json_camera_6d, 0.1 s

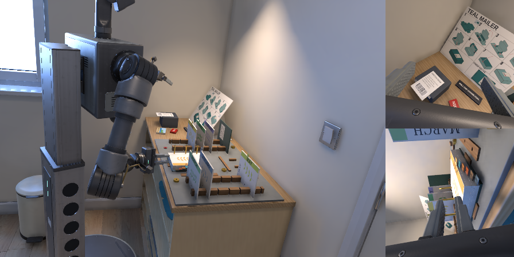R -123 140 1322, 79 1 61, -11 98 13, 18. L -181 -293 1772, 48 29 83, 79 27 -55, 110. Base. Camera 652, 12 -94 -33
{"right": {"position": [-0.123, 0.140, 1.322], "rotation": [0.597, 0.174, -0.783, -0.112, 0.985, 0.134], "gripper": 0.018}, "left": {"position": [-0.181, -0.293, 1.772], "rotation": [0.386, -0.917, 0.100, 0.790, 0.273, -0.548], "gripper": 0.110}, "base": [0.000, 0.000, 0.000]}

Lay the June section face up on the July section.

{"right": {"position": [-0.123, 0.123, 1.323], "rotation": [0.673, 0.048, -0.738, -0.002, 0.998, 0.063], "gripper": 0.018}, "left": {"position": [-0.181, -0.292, 1.772], "rotation": [0.387, -0.917, 0.100, 0.791, 0.273, -0.548], "gripper": 0.110}, "base": [0.000, 0.000, 0.000]}
